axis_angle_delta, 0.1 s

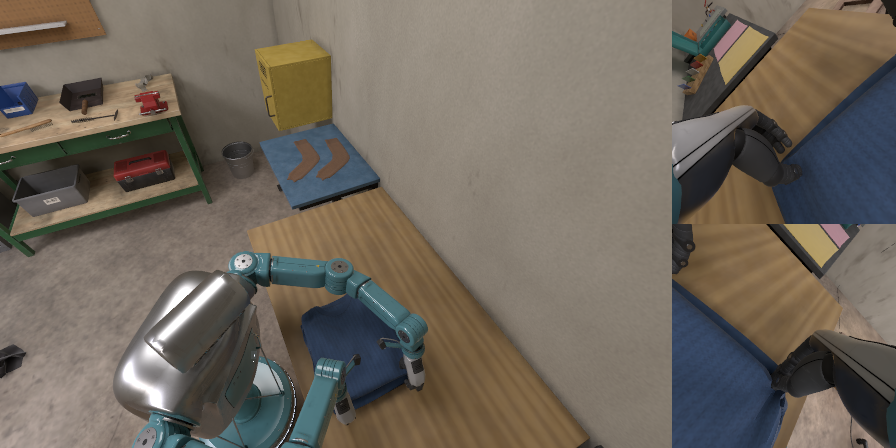R 480 -32 862, -19 28 -94, 54 -77 -34, 0, tips 15 41 125, 21 49 125, 4 47 125. L 663 92 860, -14 21 -97, -56 79 25, 29, tips 15 -24 125, 21 -68 125, 5 -69 125. Base. Camera 527 -250 1924, -15 65 -75, 98 20 -2

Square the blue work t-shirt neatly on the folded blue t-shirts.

right position: 0.0 0.0 -0.1; thumb: 0.5 3.9 -2.2; index: -0.4 -2.6 -1.5; middle: 0.1 -1.4 -0.8
left position: -0.2 0.2 0.0; rotation: 0.79 0.62 0.00 2.2; gripper: 2.0; thumb: 0.0 -0.5 0.0; index: 0.0 0.5 0.0; middle: 0.0 0.5 0.0
base: 0.0 0.0 0.0
